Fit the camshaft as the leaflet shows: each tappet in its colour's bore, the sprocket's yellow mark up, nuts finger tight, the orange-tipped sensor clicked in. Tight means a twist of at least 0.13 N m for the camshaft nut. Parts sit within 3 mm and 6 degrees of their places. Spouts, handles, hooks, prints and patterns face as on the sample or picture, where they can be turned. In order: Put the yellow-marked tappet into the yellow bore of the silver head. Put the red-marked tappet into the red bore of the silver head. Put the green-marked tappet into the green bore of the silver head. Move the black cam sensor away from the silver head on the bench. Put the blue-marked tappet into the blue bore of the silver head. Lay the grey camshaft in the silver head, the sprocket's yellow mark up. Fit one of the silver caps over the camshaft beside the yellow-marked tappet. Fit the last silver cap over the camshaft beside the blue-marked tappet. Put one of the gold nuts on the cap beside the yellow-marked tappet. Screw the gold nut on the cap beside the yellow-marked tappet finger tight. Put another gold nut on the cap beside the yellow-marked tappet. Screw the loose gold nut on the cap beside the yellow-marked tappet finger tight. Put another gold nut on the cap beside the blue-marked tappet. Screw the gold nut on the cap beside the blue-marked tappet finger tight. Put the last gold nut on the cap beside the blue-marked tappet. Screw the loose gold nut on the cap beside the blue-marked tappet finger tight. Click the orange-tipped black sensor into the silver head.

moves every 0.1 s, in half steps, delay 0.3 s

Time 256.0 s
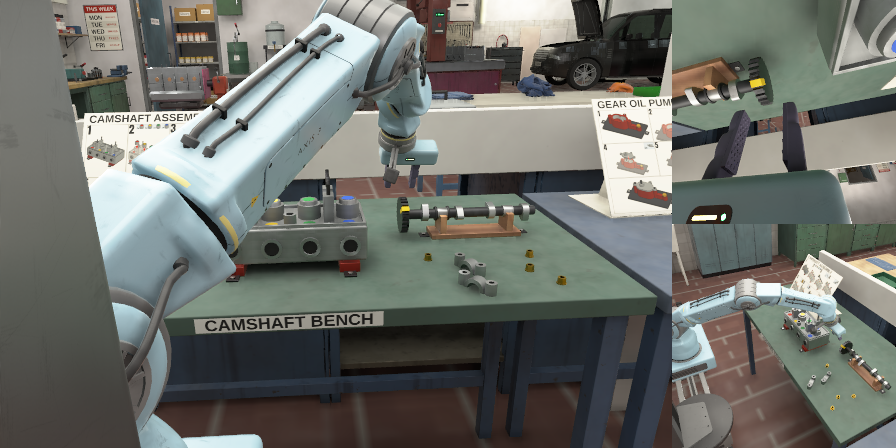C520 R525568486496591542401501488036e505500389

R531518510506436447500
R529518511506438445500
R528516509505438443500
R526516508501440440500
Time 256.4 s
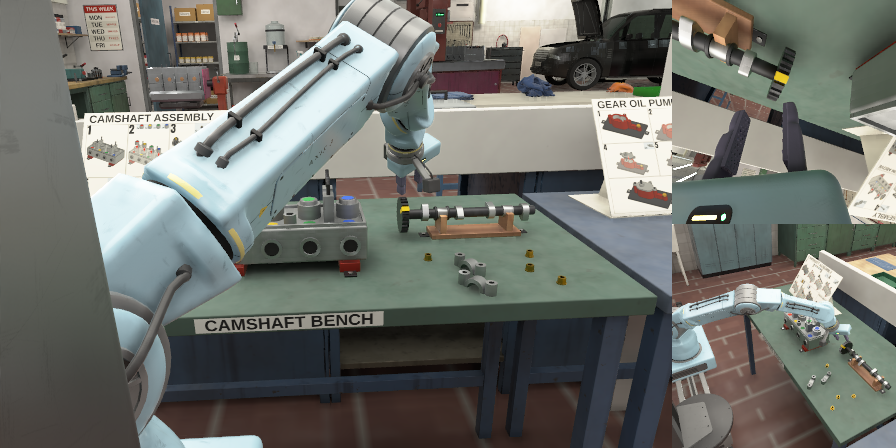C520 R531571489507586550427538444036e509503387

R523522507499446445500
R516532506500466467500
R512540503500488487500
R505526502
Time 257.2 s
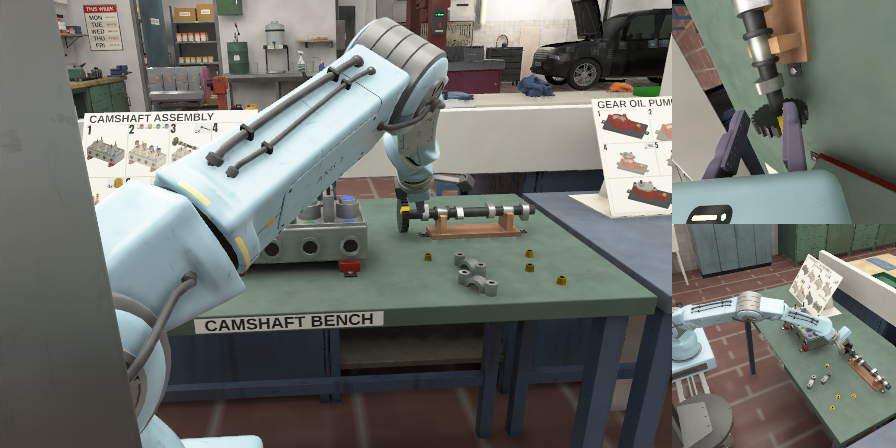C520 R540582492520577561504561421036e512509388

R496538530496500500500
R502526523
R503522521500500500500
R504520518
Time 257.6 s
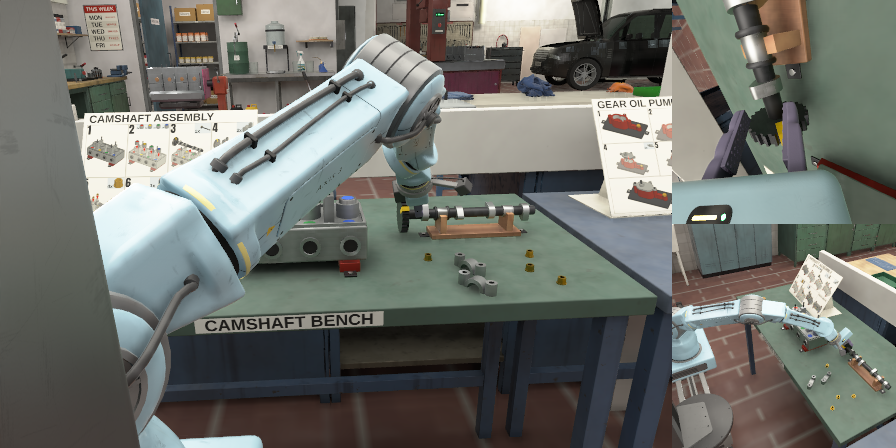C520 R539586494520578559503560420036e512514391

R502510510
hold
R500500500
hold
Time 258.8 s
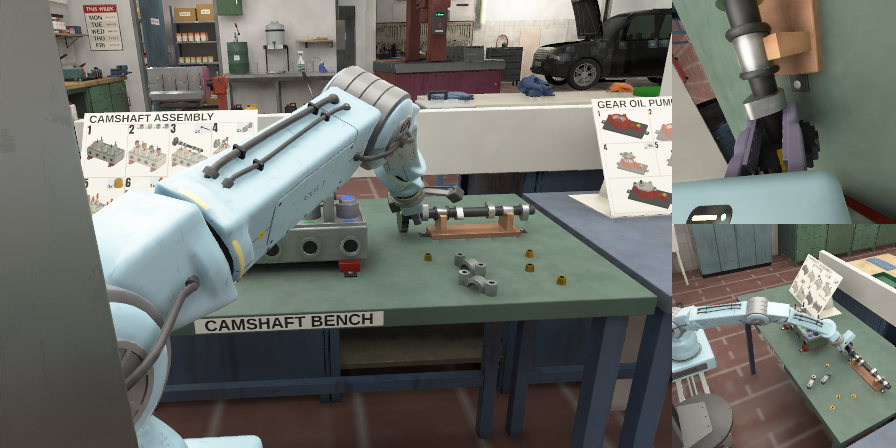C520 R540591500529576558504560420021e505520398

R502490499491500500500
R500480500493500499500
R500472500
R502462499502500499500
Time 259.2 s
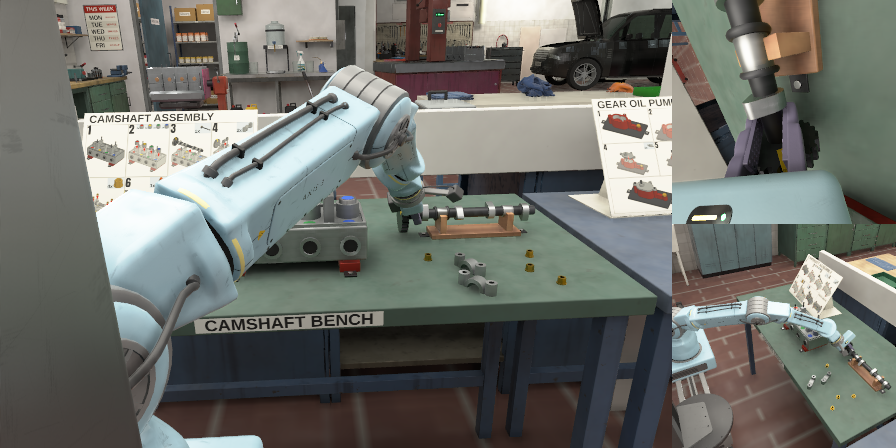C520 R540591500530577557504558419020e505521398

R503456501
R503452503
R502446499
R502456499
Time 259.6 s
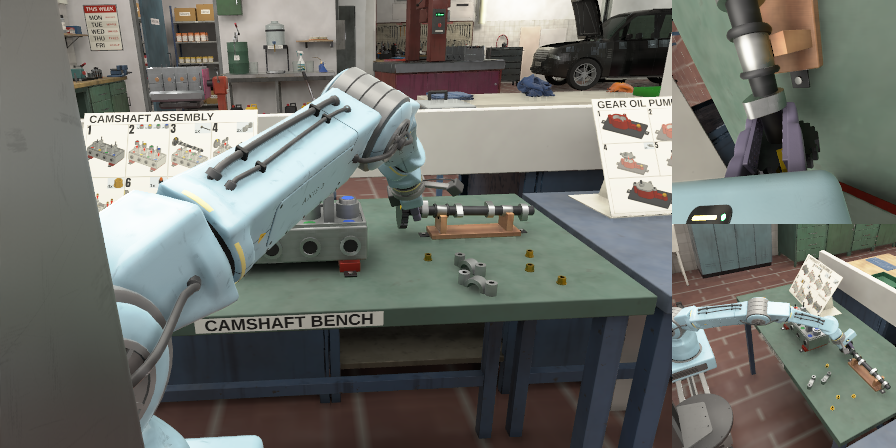C520 R540588500527580553502554416020e505521398

R504468498
hold
R501488502
R503488501503500488500
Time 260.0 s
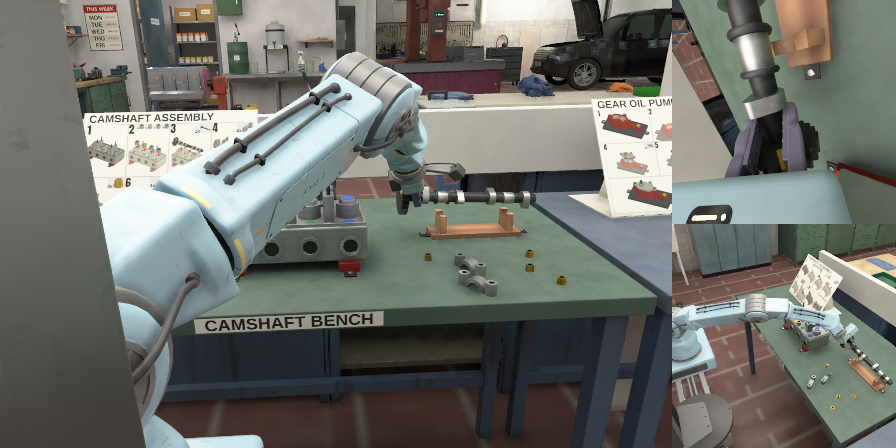C520 R540580500527580553502555417020e505516397

hold
R500488500503500488500
R500488500
R500488500504500489500
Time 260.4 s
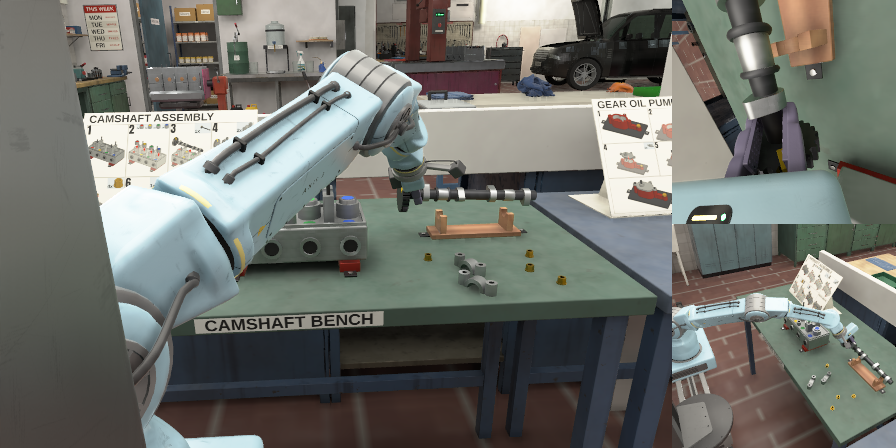C520 R540580500528580553503555416020e504516397

hold
hold
R502490499502500490500
hold
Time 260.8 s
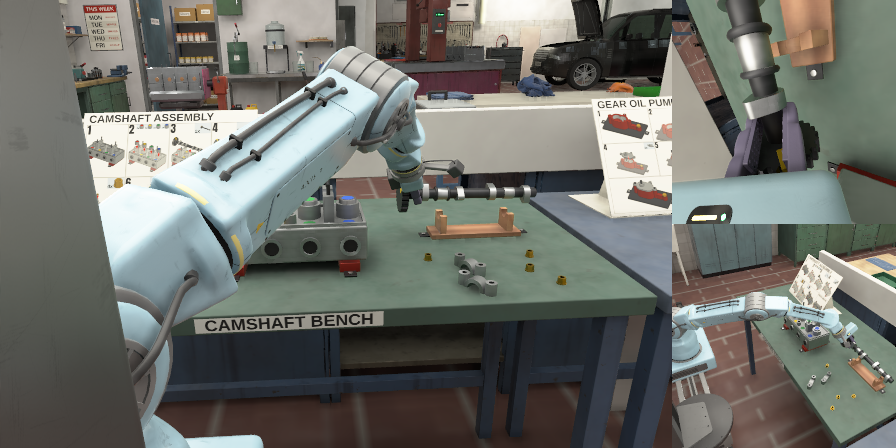C520 R540580500529579554504556417020e504515397

R495480498500500489500
R482462495498500490500
R462444489493500490500
R445434481489500490500
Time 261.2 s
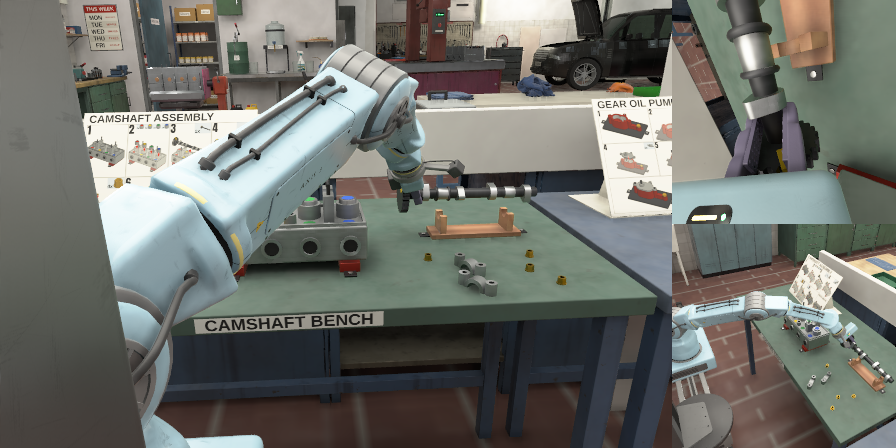C520 R540580500530579554504555417020e504515397

R435430477484500490500e466444498
R430426477482500489500e463448497
R430426477482500490500e453446499
R427426476482498490500e446446502
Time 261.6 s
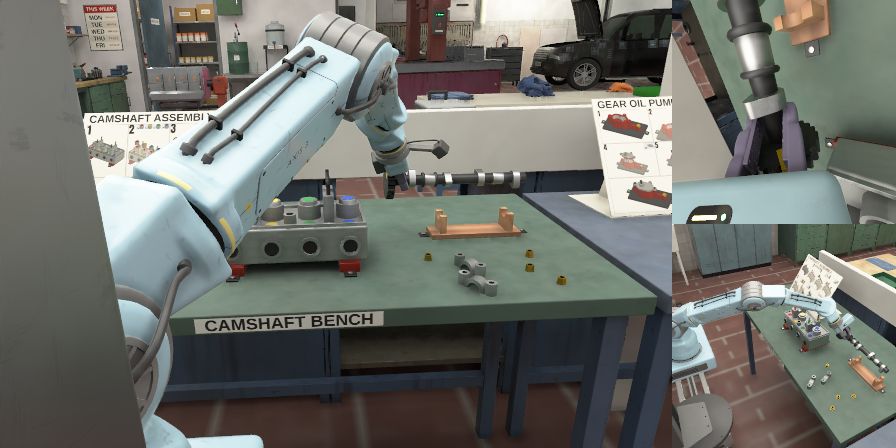C520 R531569497531583547504548413020e499506396

R427428474482498490500e445450501
R427426474485498491500e445454499
R427428474482500490500e444462501
R428436473480500489500e441474509
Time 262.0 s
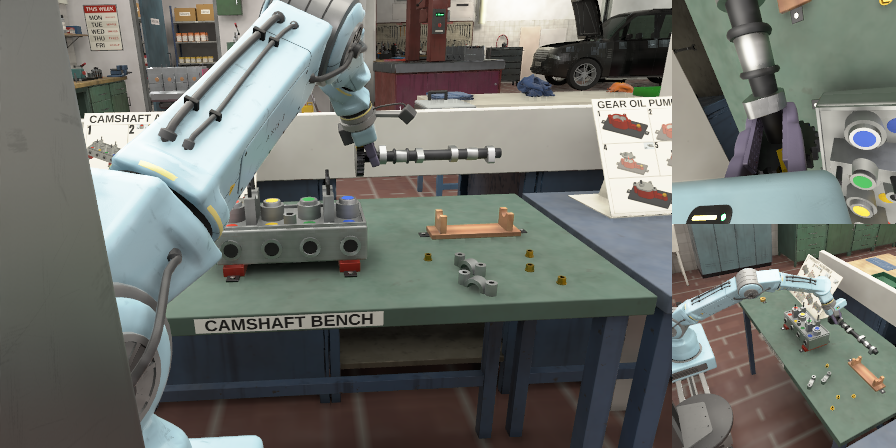C520 R515556492533588534504535406020e491496395

R424452473478500490500e438480513
R413470469478498490500e438484513
R406484468478498490500e438488513
R404492467476500491500e435494512
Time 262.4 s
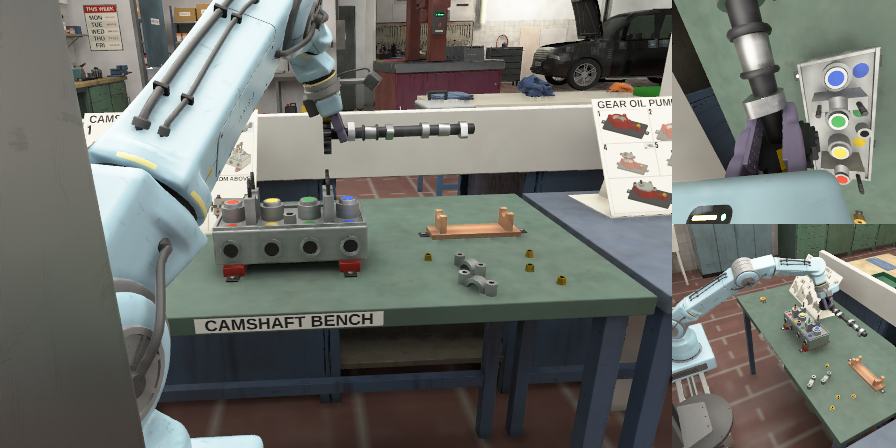C520 R499543487534592520504520402020e480489394

R404496467476500491500e434498515
R404496469476500491500e434506515
R406500468476500491500e432512515
R405506466474500492500e432516515
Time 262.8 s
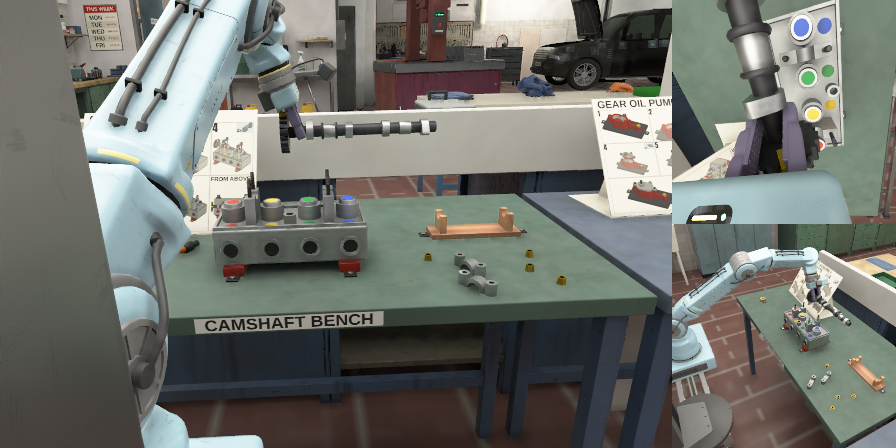C520 R479541480535594503504502400020e468487396

R406516468475500494500e435522516
R412526470477500493500e438528517
R425536475481500491500e446530516
R450544481487500491500e462528513
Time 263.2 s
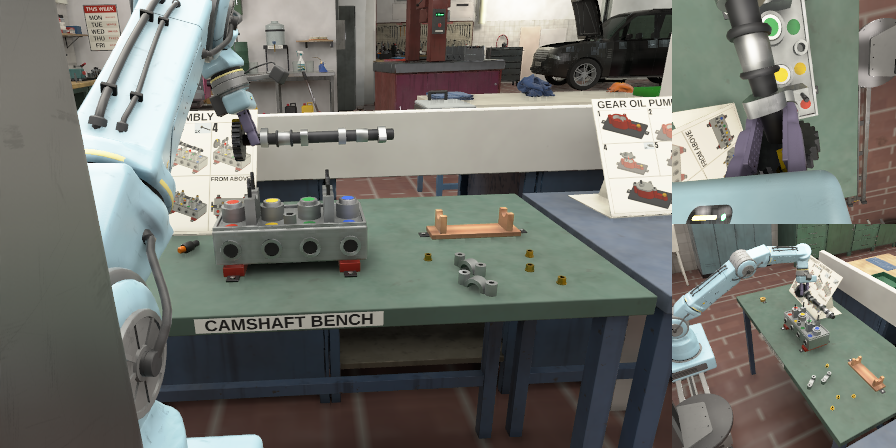C520 R458543473535592486504483402020e455489400

R475546487491500491500e476524511
R491540495e487518506
R499530498e494510505
R501526497e495508504
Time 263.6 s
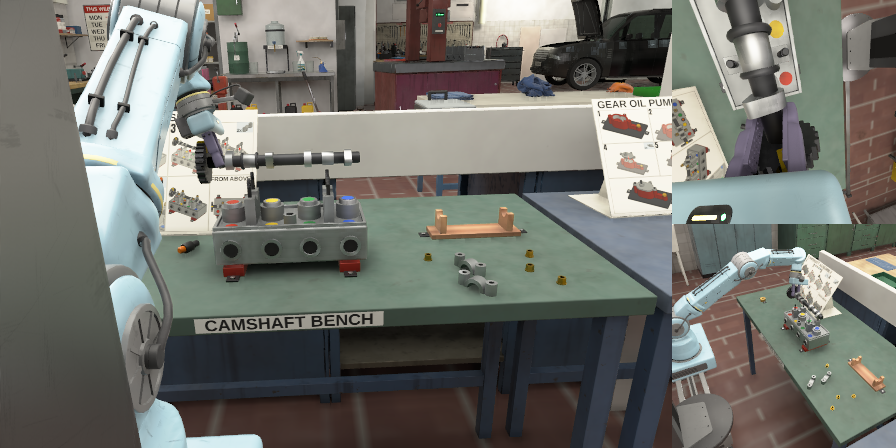C520 R444553469536590474505470405020e446495403

R501518497e492506501
R500502500e488504499
Re488500497
Re488498497
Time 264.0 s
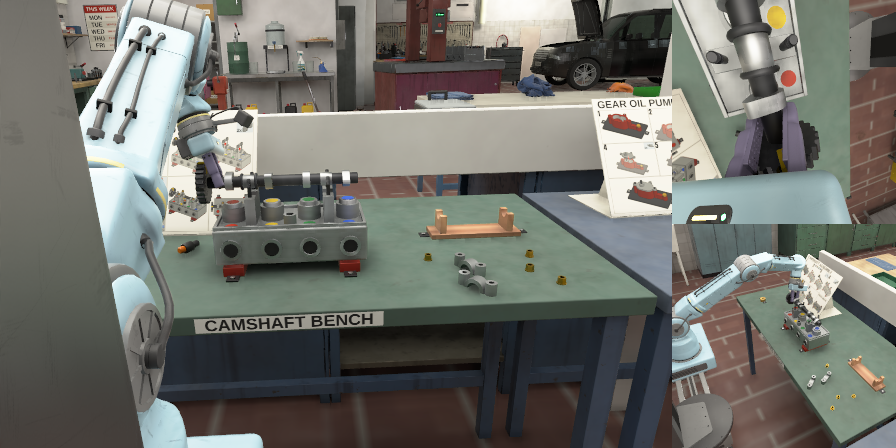C520 R444562469535589473504469405020e447498405

Re488498497
Re488498497
Re488498497
R501494497e490498498
R504498498e492500497
R504500498e493502499
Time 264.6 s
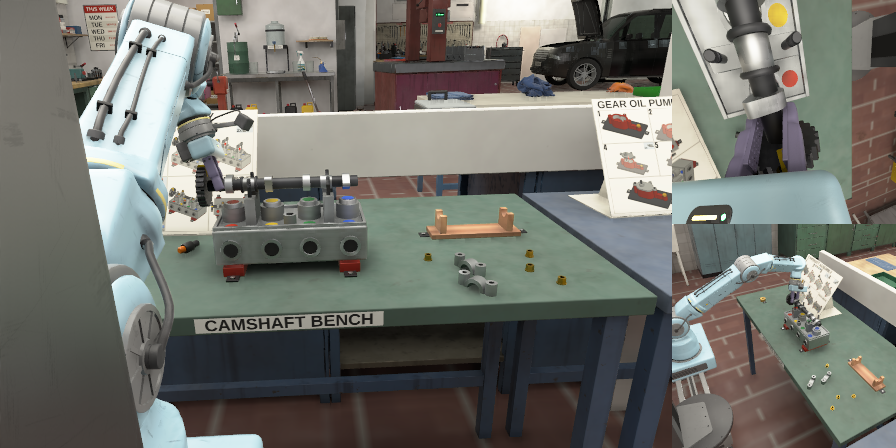C520 R444562469536589473504469405020e447499405

R504500498e491500500
R502500499e489502500
R502502499e489502500
R500502500e489504500
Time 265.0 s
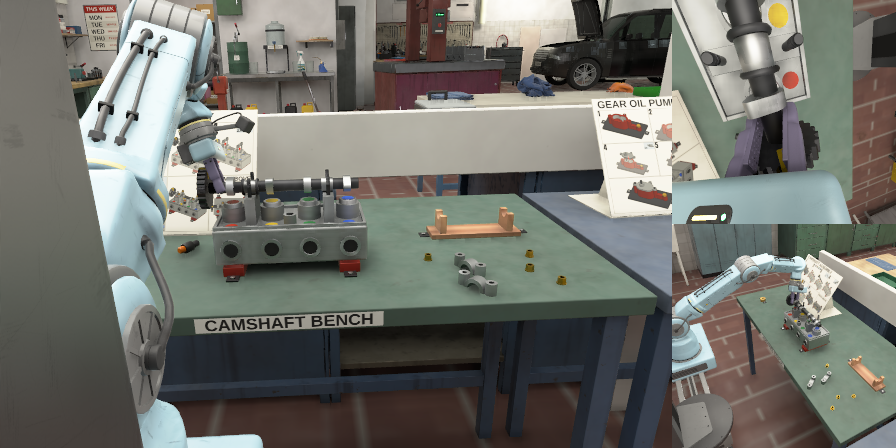C520 R444564469536589473504469405020e447499405

R500502500e489504500
R500498500e488502499
Re488500499
Re490498498
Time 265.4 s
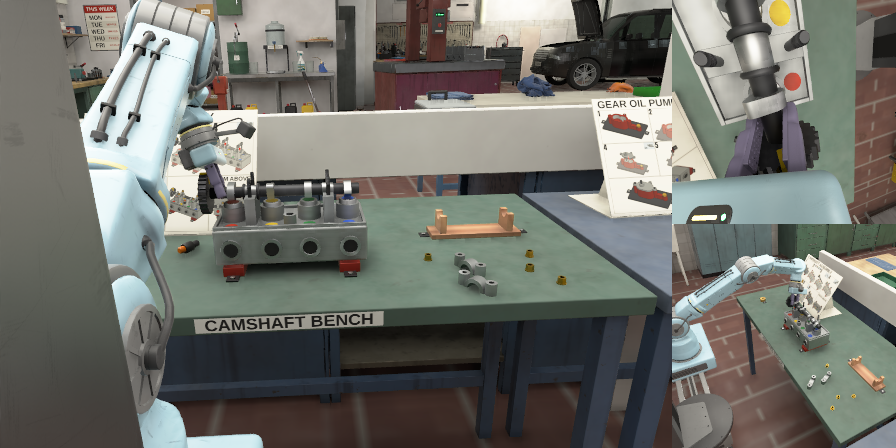C520 R445566469536589473504469405020e448500406

Re489498496
Re490500498
Re492500497
Re489498496
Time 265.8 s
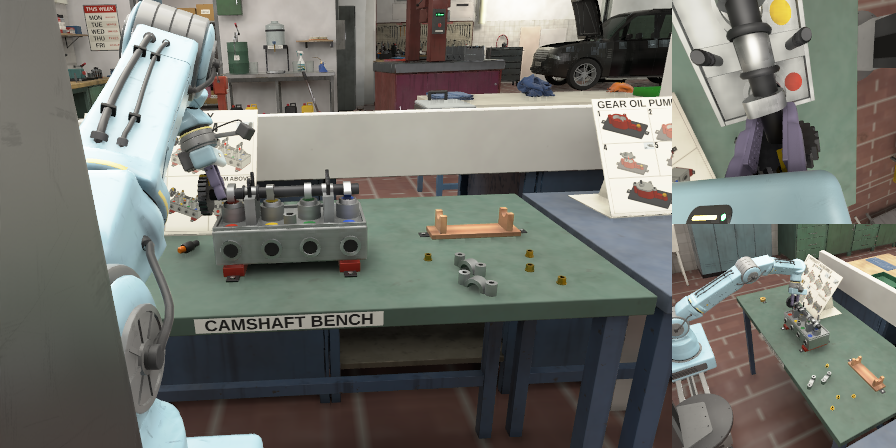C520 R444567469536589473504469405020e448500406

R501502497499502507510e497496497
R497502499499504516500
R496502500500506513500
hold
R499500498
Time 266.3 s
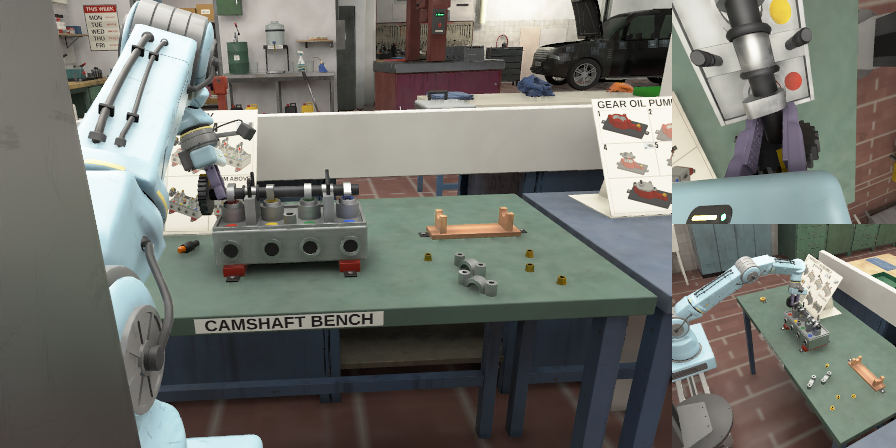C520 R444566468533590473505470405022e448500406

hold
hold
hold
R498486501
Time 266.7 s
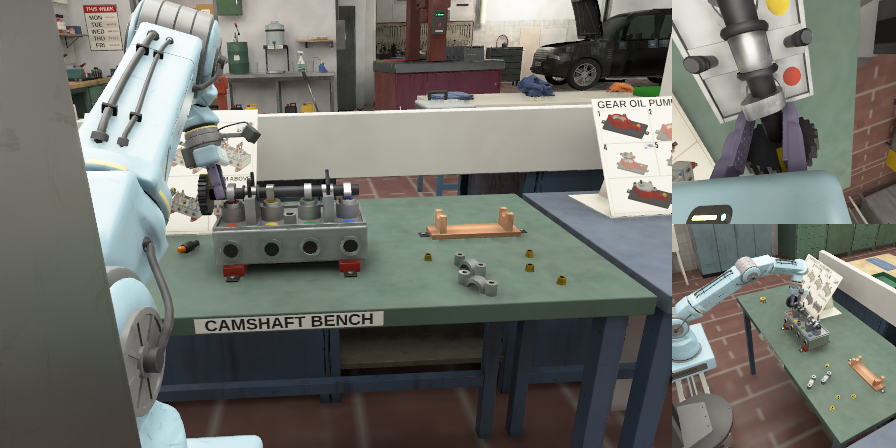C520 R444567468527592472504470405031e449500406

R496470502
R494448505
R496434506500504500500
R513434505508518499500
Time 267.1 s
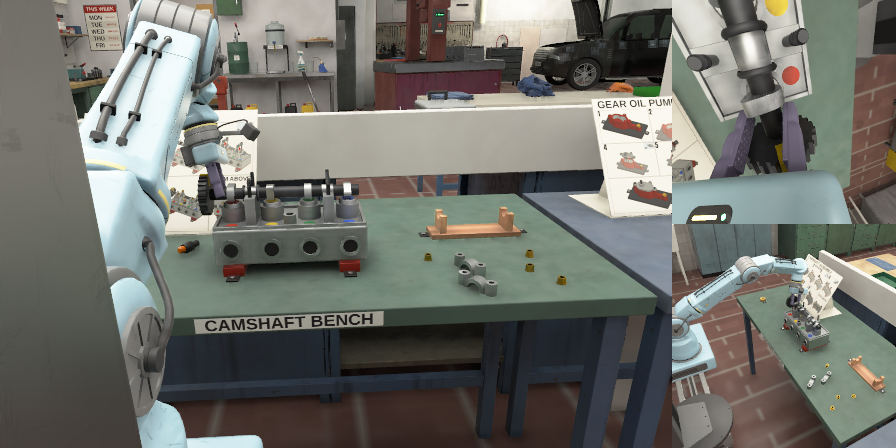C520 R444565468527592472504470405031e449500405

R537448503515536495500
R558470502523556492500
R569492502526570490500
R576502498529574491500
